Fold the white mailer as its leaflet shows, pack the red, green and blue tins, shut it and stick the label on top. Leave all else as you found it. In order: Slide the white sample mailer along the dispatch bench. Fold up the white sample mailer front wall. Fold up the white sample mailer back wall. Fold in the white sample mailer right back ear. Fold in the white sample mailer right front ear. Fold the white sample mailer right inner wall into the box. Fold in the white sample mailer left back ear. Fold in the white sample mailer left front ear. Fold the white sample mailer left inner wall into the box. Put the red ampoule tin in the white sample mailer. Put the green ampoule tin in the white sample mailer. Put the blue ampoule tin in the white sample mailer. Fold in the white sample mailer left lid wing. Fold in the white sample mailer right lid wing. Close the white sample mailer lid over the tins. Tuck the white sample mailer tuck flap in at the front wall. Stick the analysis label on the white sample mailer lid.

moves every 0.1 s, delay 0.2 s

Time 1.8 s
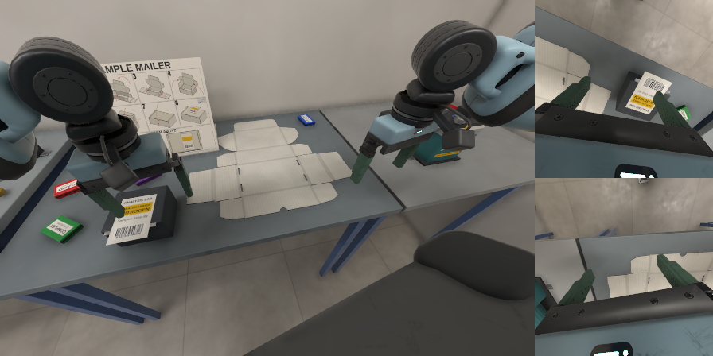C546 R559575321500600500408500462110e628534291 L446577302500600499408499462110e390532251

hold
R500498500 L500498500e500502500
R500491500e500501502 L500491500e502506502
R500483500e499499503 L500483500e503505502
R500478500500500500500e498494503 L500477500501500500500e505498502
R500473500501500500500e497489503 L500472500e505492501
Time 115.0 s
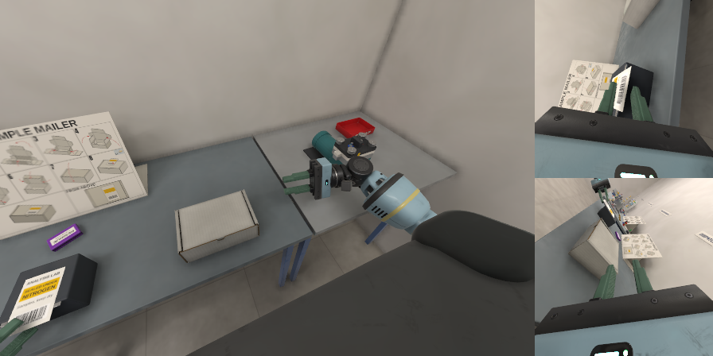C546 R510604337402509482487405528030e607604282 L377622260526520594511597476026e367549164

hold
hold
hold
L500500500500500500487
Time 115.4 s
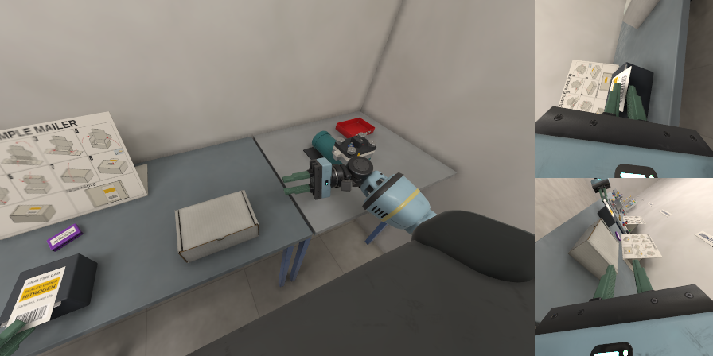C546 R510604337402509482487405528030e607604283 L377622260526520594511597476013e367549164

hold
hold
hold
L500504500
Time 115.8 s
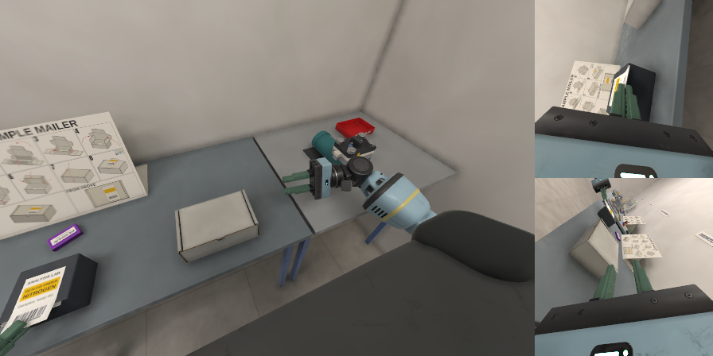C546 R510604337402509482487405528030e607604283 L377621260526519595510597478001e367548164

L500496501
L500486501
L499476502
L500472501
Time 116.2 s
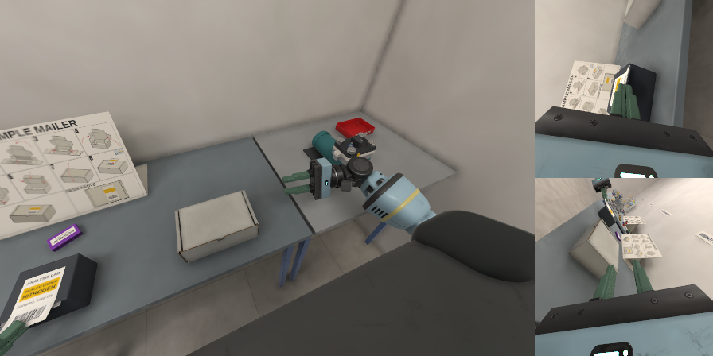C546 R511604337402509482487405528030e607604282 L377618260526520594510597476000e368546162

L500469500
L500469500
L499480500
hold
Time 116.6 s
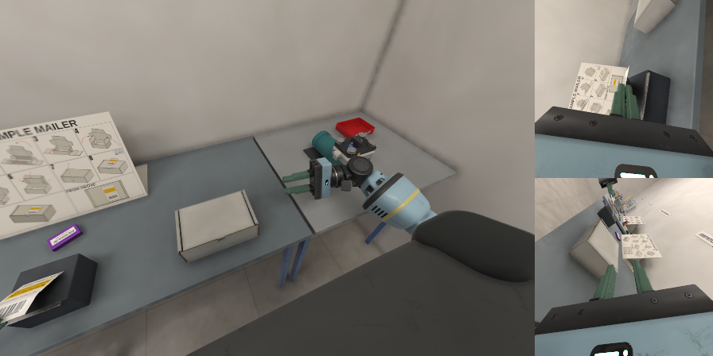C546 R510604337402509482487405528030e607604283 L377606261526521594510597476000e371539157

L500500500
hold
R498499500501499498500 L504499503501501501500
R491496500506498489500 L524494516504502504500e498511502
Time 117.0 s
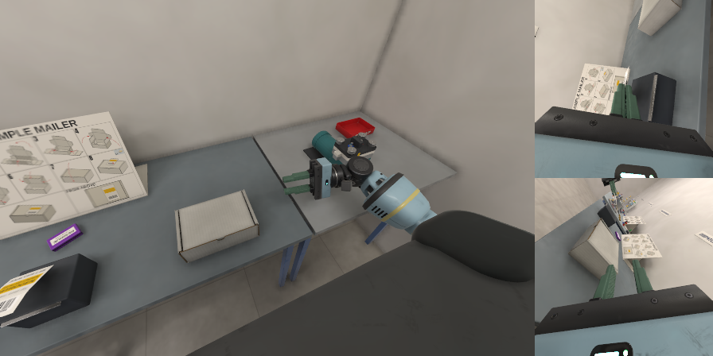C546 R510604337402509482487405528030e607604283 L377604261526521594510597476000e372538156

R483492501511496480503 L544488531508502506500
R480491502514495475500 L554484539509503506500
R480493502515494474500 L554485540507504505500
R480495502515495474500 L552485542505506503500
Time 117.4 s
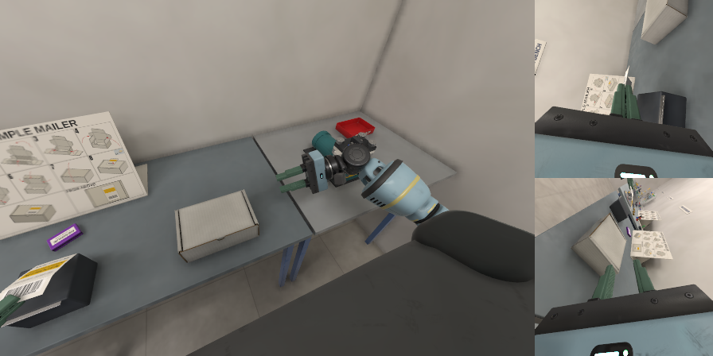C546 R504601337408535480462408514033e607595293 L392600272528513595503599485000e369545160

R481497503515495474500 L550485544503507501500
R482499504515495475500 L547487546500507497500
R483499504515495475500 L546489548497508494500e491522554
R483501504515495475500 L544493548492508490500
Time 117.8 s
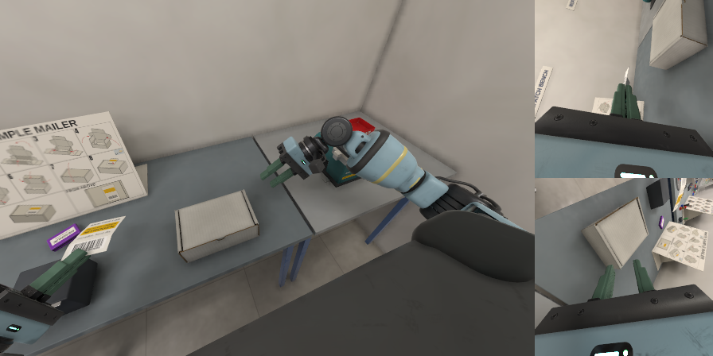C546 R496600338430570485430429490033e597585308 L414594291537509592501599489000e364556177

R483502504514495476500 L543496546489508487500
R485504503513495477500 L545505537489504488500
R486504504513496478500 L546512528490500492500
R486506504513496478500 L549518520492495497500
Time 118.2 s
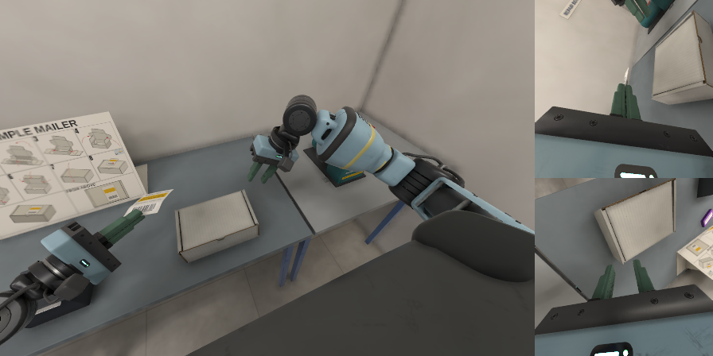C546 R489601340461592498412462472033e579578319 L434592310549514586516596476000e363561204

R484508504514495476500 L555522512495491503500
R478509501511496480500 L558525504499489508500
R469510494506498490500 L559525499503488511500
R464511489 L546524497504489510500e542529552
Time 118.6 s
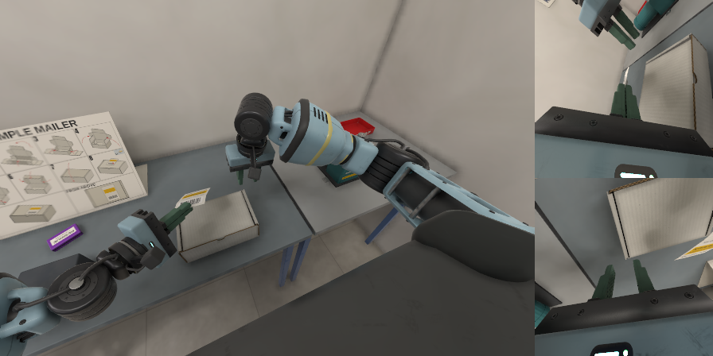C546 R482604341492599515407498463033e559571323 L457601316539521590516594471000e372562233

R462511487 L523524498
R464513488 L505523499502498502500
R470519490 L498522499503500501500
R482523494e486507495 L499520499505500502500
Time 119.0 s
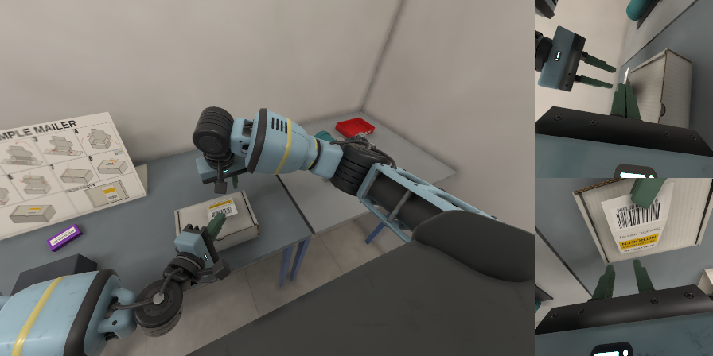C546 R466610336494599516407501462033e544572321 L469612315528520594510597476000e384572246

R493525498e496508496 L501518500507500503500
R499519500 L501513500506500502500
R500509499 L500505500503500501500
hold
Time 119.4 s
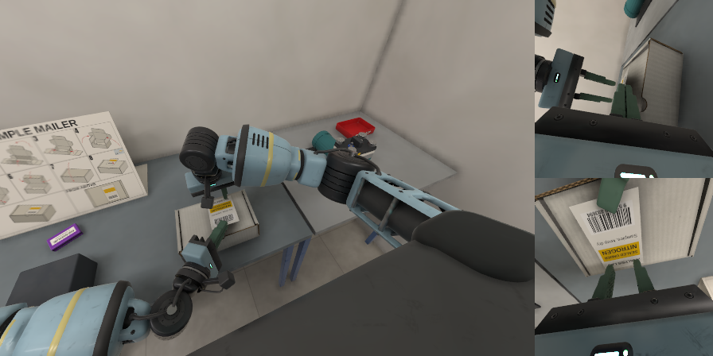C546 R461619335494599516407500462033e540576319 L469619315527513595506599485000e386579244

R500500500
L500500500
R500501500
R500503500
R500505500
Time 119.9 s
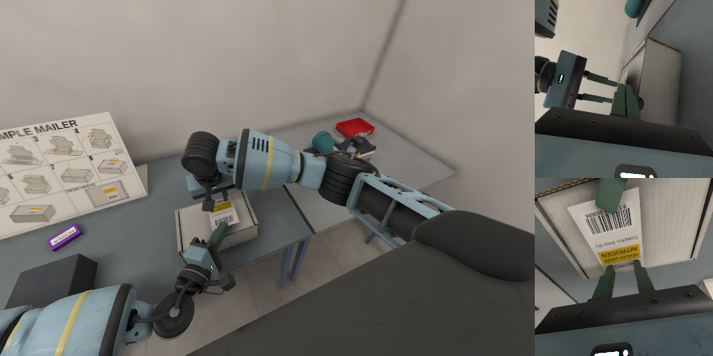C546 R461620335494598516407500462033e541576319 L469619314527513595506599485000e386580244

R500505500
R500505500
R500505500
R500506500
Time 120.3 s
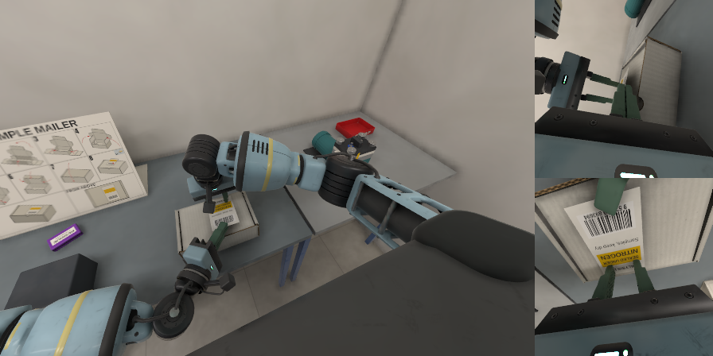C546 R461622335494598516407500462033e541577318 L469619314527513595506599485000e386580244

R500500500
hold
hold
hold
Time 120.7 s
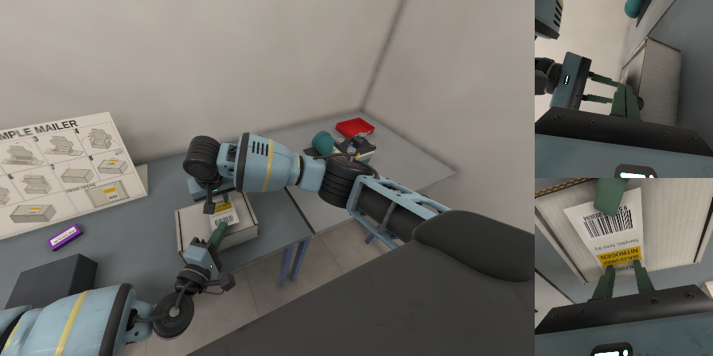C546 R461622335494599516407500462033e541577318 L469619314527513595506599485000e386580244

hold
hold
R501502500 L500499500
R501504499 L500498500500500500513
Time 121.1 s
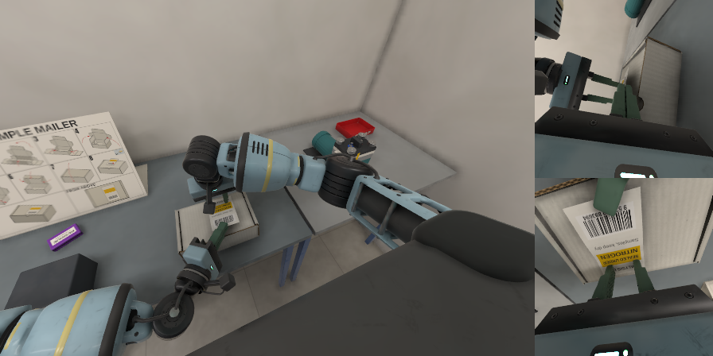C546 R461622335494598516407500462033e541577318 L469619314527513595506599485000e386580244

R501504499
hold
hold
L499500498
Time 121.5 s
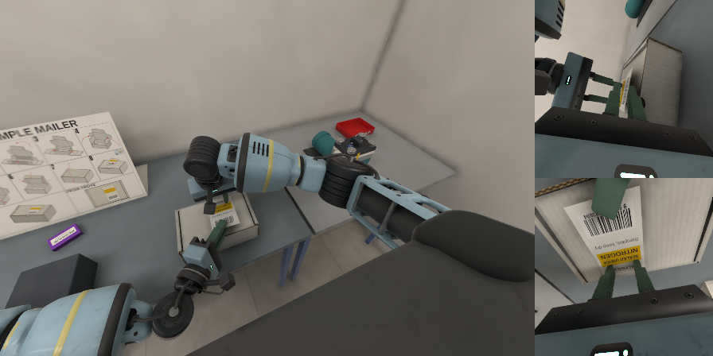C546 R461622335493598516407500462033e541578318 L469619315527513595506599485013e386579245

L496500488
R501504499 L492500476
L484499469
R501503499 L477495468
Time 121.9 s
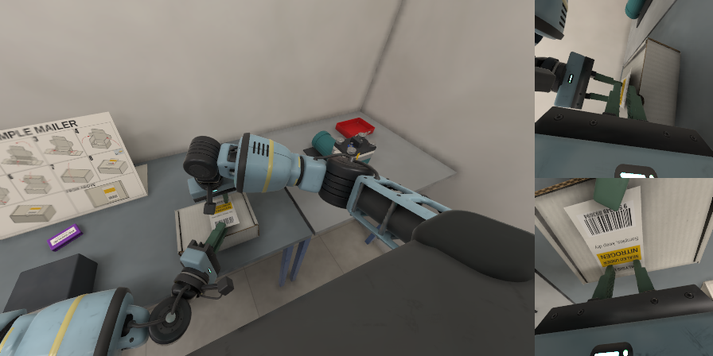C546 R461622334493598516407500462033e541578318 L468618310528513595506599485013e384580241

R501498499 L469490471
R502493497 L462486473e470476460
R507492484 L459484474e471472455
R511497472 L459484474500500500522e474472448
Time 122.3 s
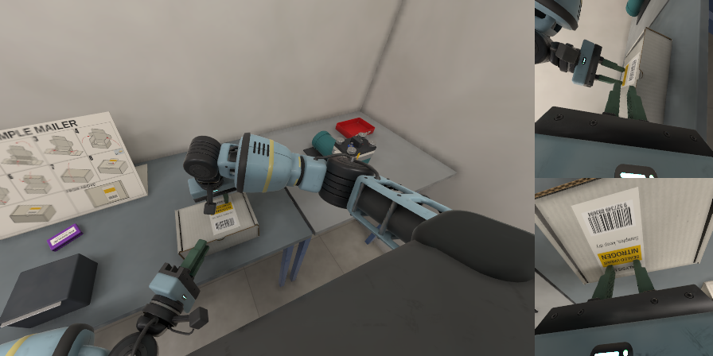C546 R462621334494598516407500462033e541577318 L455615297527513595506599485013e373574227

R509507477 L461485477e479475444
R504512491 L462484481500500500540e485479439
R501511499 L465486485e491482442
R500503500 L470488488
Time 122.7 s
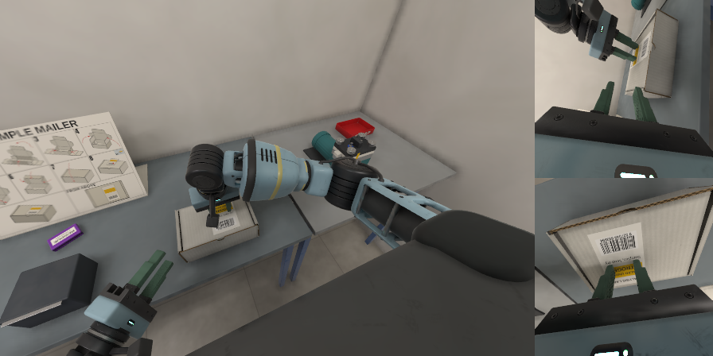C546 R465622326494598516407500462033e545580318 L438608287527513595506599485048e363563203

R500498500 L483493494
R501492497 L494498498
R506491484
R512497472
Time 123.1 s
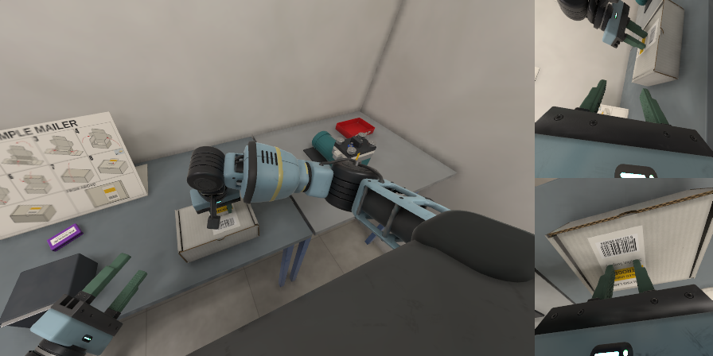C546 R465621325494599516407500462033e545580318 L430604283527513595506599485060e362558189

R510508477
R504514491
R500511499
R500502500
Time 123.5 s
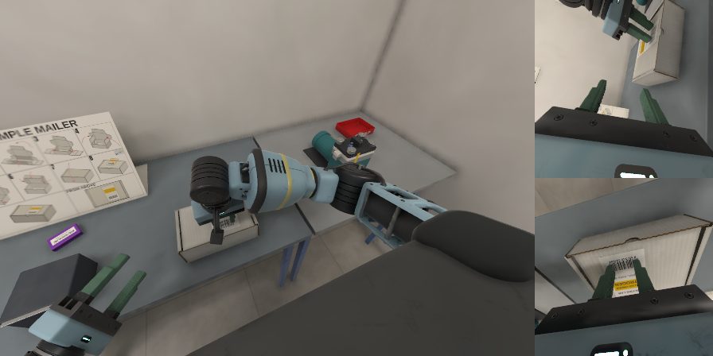C546 R469622317493598516407500462033e547583317 L430604283527513595506599485060e362558189

R500486500e499484507
R503467499500500500505e501464516
R514460501e512456519
R528469502499500500505e525468514
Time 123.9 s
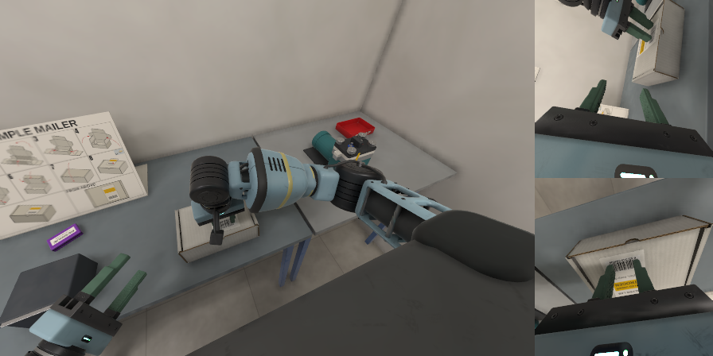C546 R469619317494598516407500462033e547581318 L430604283527513595506599485060e362559189

R538479504e536481509
R544487504500500500506e544481507
R546490504e547482503
R546489504500500499505e547487499
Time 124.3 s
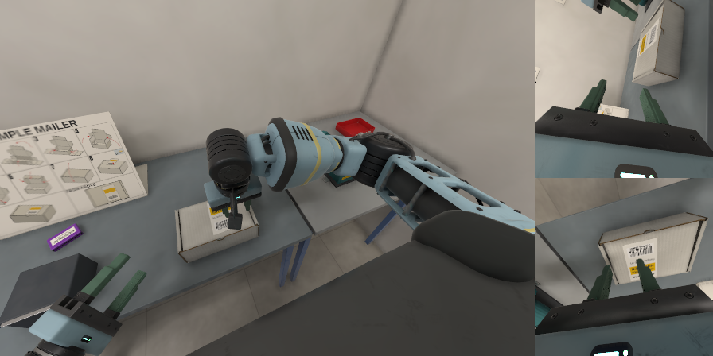C546 R484606318493598516407500462049e562565325 L430604283527513595506599485060e362558189

R546490504
R546491505499500500506
R547490505
R544491504
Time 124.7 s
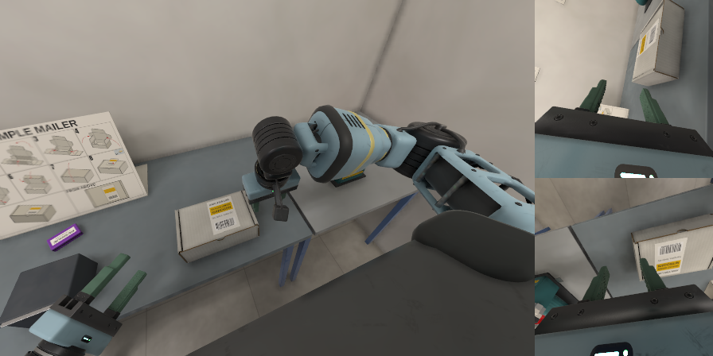C546 R501602319493598516407500462060e577561324 L430604283527513595506599485060e362558189

R526494502500500499500
R508498500
R500500500
hold
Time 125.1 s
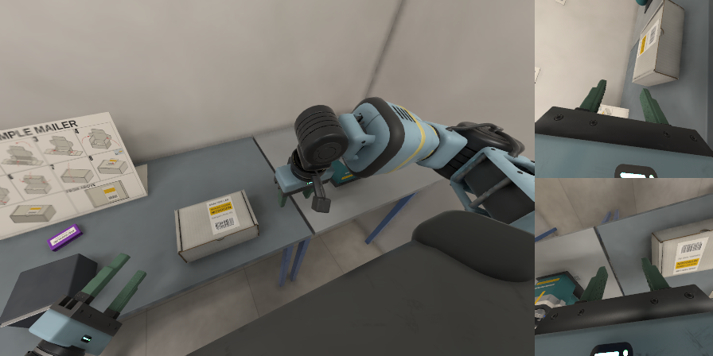C546 R516599321493598516407500462060e595559319 L430604283527513595506599485060e362558189

hold
hold
hold
hold
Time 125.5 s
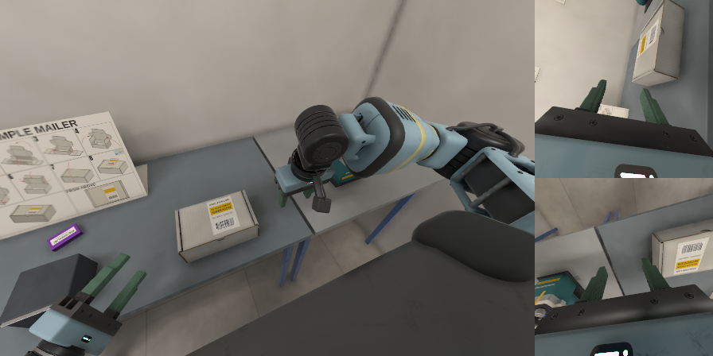C546 R516599321494599516407500462060e595559319 L430604283527513595506599485060e362558189

hold
hold
hold
hold
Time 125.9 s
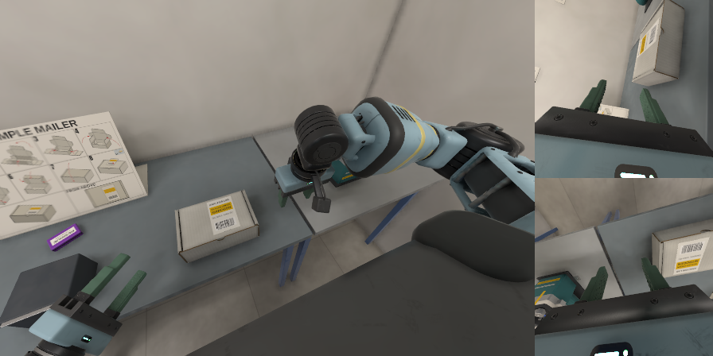C546 R516599321494599516407500462060e595559319 L430604283527513595506599485060e362558189

hold
hold
hold
hold
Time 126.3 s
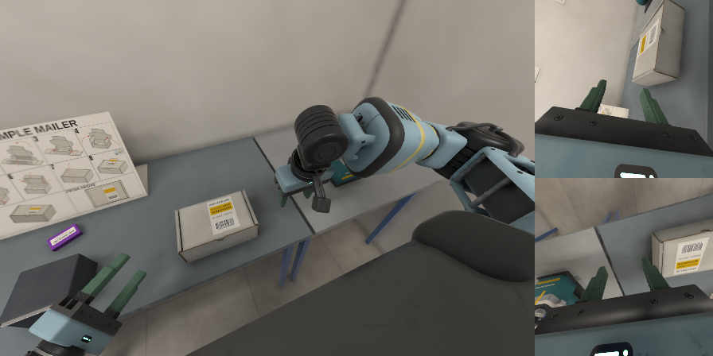C546 R516599321494599516407500462060e595559319 L430604283527513595506599485060e362558189

done
